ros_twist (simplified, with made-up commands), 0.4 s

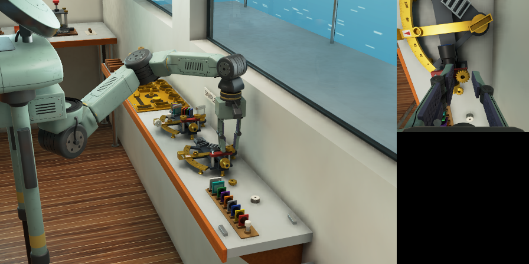R 696 -183 97, 0 0 -100, 98 -20 0, 31. Base. Camera -29 -1547 776, 38 84 -38, 91 -41 1

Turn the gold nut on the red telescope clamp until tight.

twist: {linear: {x: 0.000, y: 0.000, z: 0.000}, angular: {x: 0.00, y: -0.01, z: 1.12}}
gripper: {position: 0.015}
cmd_vel: {linear: {x: 0.000, y: 0.000}, angular: {z: 0.000}}
